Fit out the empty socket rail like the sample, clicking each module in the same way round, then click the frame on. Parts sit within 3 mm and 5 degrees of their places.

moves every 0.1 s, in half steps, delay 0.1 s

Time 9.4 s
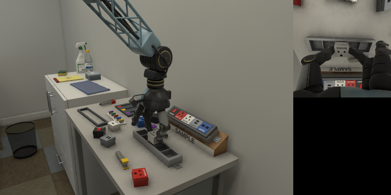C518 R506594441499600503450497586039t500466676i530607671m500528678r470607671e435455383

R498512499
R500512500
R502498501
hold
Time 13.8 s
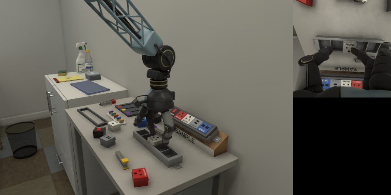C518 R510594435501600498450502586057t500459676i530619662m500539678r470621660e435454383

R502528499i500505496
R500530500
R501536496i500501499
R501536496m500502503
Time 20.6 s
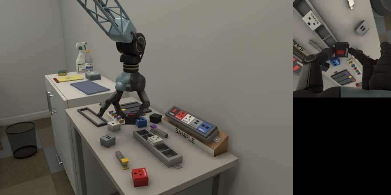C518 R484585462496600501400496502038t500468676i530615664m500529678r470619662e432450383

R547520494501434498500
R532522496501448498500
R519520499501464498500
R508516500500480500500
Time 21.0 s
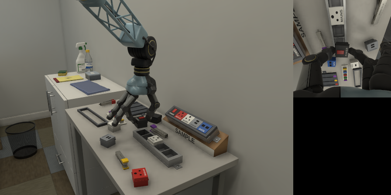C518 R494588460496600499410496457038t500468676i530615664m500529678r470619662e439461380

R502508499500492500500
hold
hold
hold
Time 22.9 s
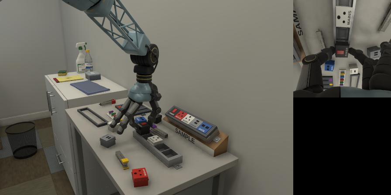C518 R495595460497600499414496449038t500468676i530615664m500529678r470619662e441466380

R500510500
R500510500
R498510499
R498510499
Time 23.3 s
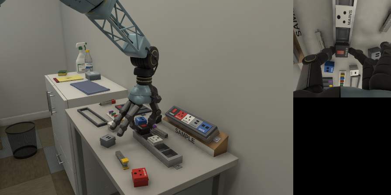C518 R495597460497600499414497449038t500468676i530615664m500529678r470619662e442467381

R500510500
R500510500
R500510500
R500500500
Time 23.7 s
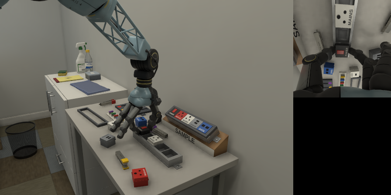C518 R495599460497600499414496449038t500468676i530615664m500529678r470619662e442468381

hold
hold
hold
hold
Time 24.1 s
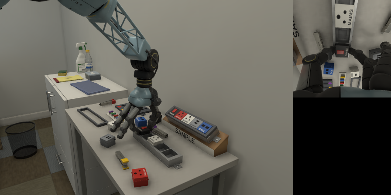C518 R495599460497600499414496449038t500468676i530615664m500529678r470619662e442468381

hold
Rm500493498
R498498499t500502499m500497499
Rt500499500m500500501r500501500
R500496500m500501500
hold
R500496500t500499500m500501499
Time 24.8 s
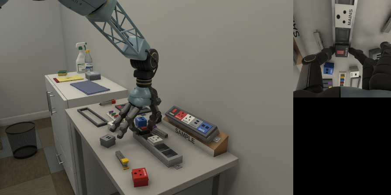C518 R495599460497600499414497449040t500467676i530615664m500530679r470619662e442468381

R500496500t500498500m500502500
R500486500t500495500m500504500
R500478500t500496500i500503498m500504500r500502499
R500472500i500506495r500504497
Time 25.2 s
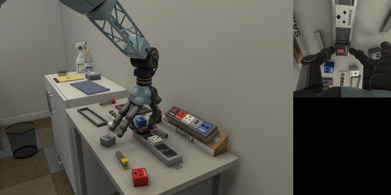C518 R495597460497600499414497449045t500464676i530615664m500532678r470619662e442467381

R500474500t500499500i500507494r500504497
R500484500i500506495r500503497
Ri500504497
Ri500503498r500503497
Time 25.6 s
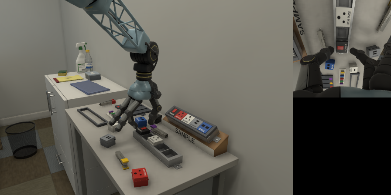C518 R495593460497600499414497449049t500463676i530622658m500535678r470622660e440464380

hold
R500500500500502500500t500502500m500498500
R500500500501512498500t500506500m500495500
R498500499501526496500t500509500m500491500r500503497
R496498501501548496500t500511500m500489500
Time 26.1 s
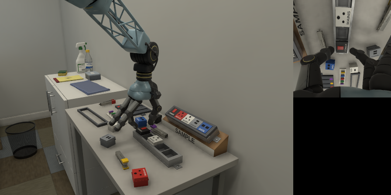C518 R495593460497600499412497452046t500464676i530625657m500533678r470622660e440464380

R495498503500568494500t500503499m500497499
R497500505500582492500t500508498i500496504m500489497r500501499
R492500506500584492500t500503500i500499500m500498500r500504496
R495500503500572494500t500504500i500500499m500497501
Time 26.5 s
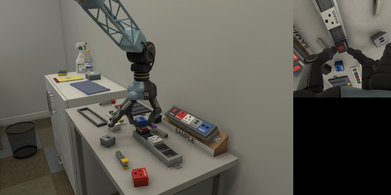C518 R495593461501600500400501494029t500472675i530624657m500524677r470620661e437458385

R498502501499552496500t500502500i500501499m500498500r500504496
R498506499499528498500t500509497i500497503m500486495r500501499
R498510501t500499500i500501499m500500501r500505496
R500518500500500500500t500505499i500498502m500494499r500504497
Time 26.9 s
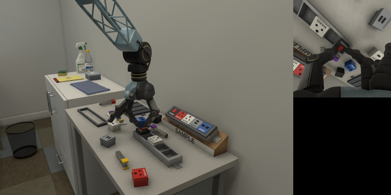C518 R494593461505600498406505533017t500477675i530623658m500518676r470619662e433454392

R500524500t500497502i500503498m500507503r500505496
R500526500r500504497
R498528499m500507502
R498532499m500508503
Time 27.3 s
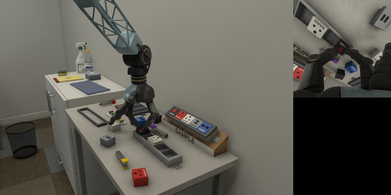C518 R494596461505600498406505534013t500479675i530624657m500515676r470623658e434456393

R498534499t500496502m500509504
R498534499m500509504
Rm500508504
Rt500500501i500498501m500501502r500498502
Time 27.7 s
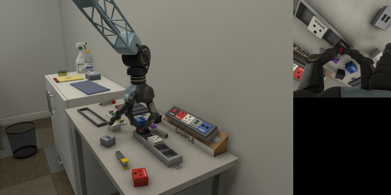C518 R494596461506600498406506534013t500480674i530625657m500516675r470624657e433455393

Rt500503500i500494505m500497500r500493506
Rt500504499i500493506m500495499r500493506
R498526499t500497500i500497503m500502501r500496503
R497514495t500484502i500502498m500517503r500503498
R496490474t500475503i500506495m500528504r500506495
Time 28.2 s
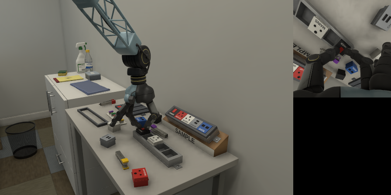C518 R495596461506600498406507534010t500481673i530619662m500514674r470618662e433455393

R498466444501496504500t500473503m500531504r500506495e496468443
R500456405501490502500m500528502e494456414
R500460376501484502500t500492500m500510500e491452394
R499472361501474504500t500498500m500501500e491462386
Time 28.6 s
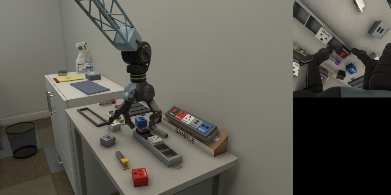C518 R494591451505600498405505531063t500457676i530625657m500543678r470624657e432450384

R500478357502468507500e492472382
R500484357502464509500m500497500e490482382
R500490357500462508500e491492386
R502498366498462506500
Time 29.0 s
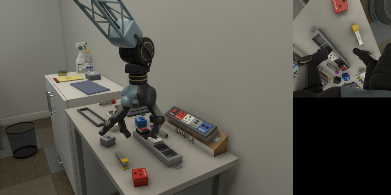C518 R493586422502600500401502510067t500454676i530625657m500544678r470625657e430443360

R501504380498466506500
R500514407498474506500
R501522434499480504500
R501522465
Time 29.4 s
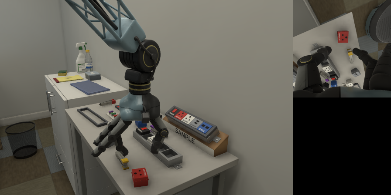C518 R493587397498600500401498486066t500454676i530625657m500544678r470625657e428443341

R500514485
hold
hold
R500500500500500500500
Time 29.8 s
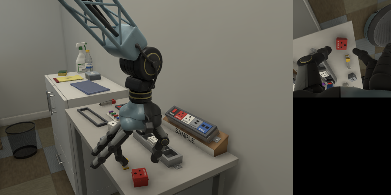C518 R493590392497600500402497481066t500454676i530625657m500544678r470625657e428445338

hold
hold
R500512500t500504500m500497500
R500526500t500505500m500495500
R502538501t500505500
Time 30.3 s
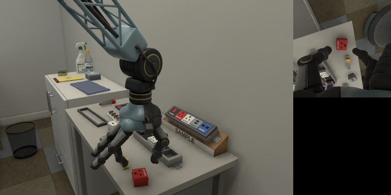C518 R493592392497600500402497481064t500456676i530625657m500542678r470625657e428445338

R502540501t500505500m500495500
R499536502t500505500m500495500
R498530499t500505500m500495500
R498520499t500505500m500495500
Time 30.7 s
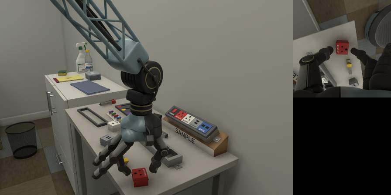C518 R494599392497600500402497481052t500461676i530625657m500537678r470625657e432450339

R500512500t500505500m500495500
Rt500505500m500495500
Rt500505500m500495500
Rt500505500m500495500
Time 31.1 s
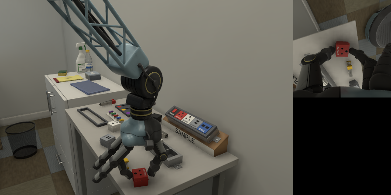C518 R494602392497600500402497481041t500466676i530625657m500531678r470625657e433452339

Rt500505500m500495500
Rt500504499i500499501m500494499r500499501
Rt500510497i500496503m500485495r500496504
Rt500516495i500492507m500475491r500493506
R500498500t500517494i500492506m500474490r500491507
R499492502t500518494i500492506m500473490r500490507
